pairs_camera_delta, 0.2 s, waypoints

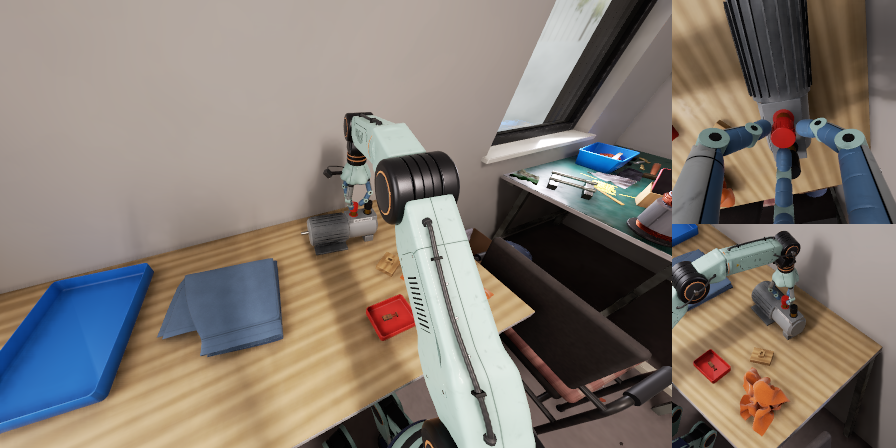R 63 -75 779, 0 77 64, 42 -58 69, 32, tips 0 -24 146, 21 12 147, -20 12 146. Base. Head -34 40. Camera 608, 0 -77 -64

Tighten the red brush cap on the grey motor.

position x=+0 y=+0 z=+0 rotation rx=-0.5 ry=-20.7 rz=-17.4 grip=+1 thumb thumb_x=+0 thumb_y=+1 thumb_z=+1 index index_x=+0 index_y=+0 index_z=+0 middle middle_x=+1 middle_y=+0 middle_z=+0 | base forward=+0 left=+0 turn_left=+0.0
